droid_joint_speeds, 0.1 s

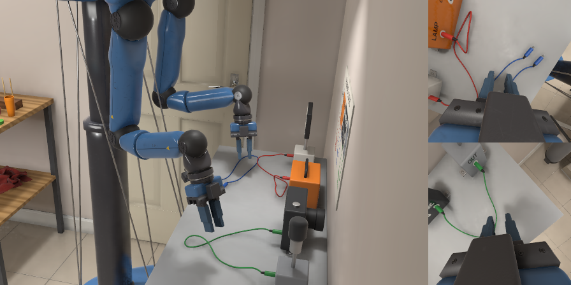R joints 32 -15 126 0 -87 1, 366 -396 124, 33 -21 -92, -54 -84 -1, 26. L joints -10 -15 122 11 -96 -65, 365 124 94, 15 -21 -97, -97 -23 -10, 26. Torso joints 800. Base. Camera 568 -1406 812, -19 90 -40, 97 22 4

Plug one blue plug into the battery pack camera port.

[0.00, 0.00, 0.00, 0.00, 0.00, 0.00, 0.72, -0.20, 0.02, -0.19, 0.55, -0.16, -0.78, 0.73, 0.000, 0.000, 0.000, 0.00]
